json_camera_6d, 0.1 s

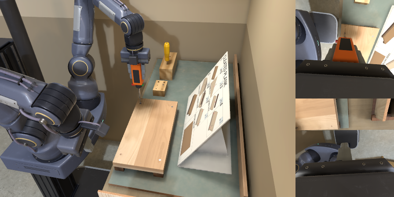R -165 137 714, 12 56 82, -20 82 -54, 0. L -42 -96 1075, 6 79 61, 98 8 -20, 42. Base. Camera 798, -6 -79 -61
{"right": {"position": [-0.165, 0.137, 0.714], "rotation": [0.972, 0.095, -0.214, -0.198, 0.821, -0.535], "gripper": 0.000}, "left": {"position": [-0.042, -0.096, 1.075], "rotation": [0.206, -0.610, 0.765, 0.977, 0.077, -0.201], "gripper": 0.042}, "base": [0.000, 0.000, 0.000]}

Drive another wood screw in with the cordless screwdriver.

{"right": {"position": [-0.165, 0.137, 0.714], "rotation": [0.972, 0.097, -0.213, -0.199, 0.821, -0.535], "gripper": 0.001}, "left": {"position": [-0.042, -0.089, 1.082], "rotation": [0.215, -0.605, 0.767, 0.975, 0.092, -0.201], "gripper": 0.032}, "base": [0.000, 0.000, 0.000]}
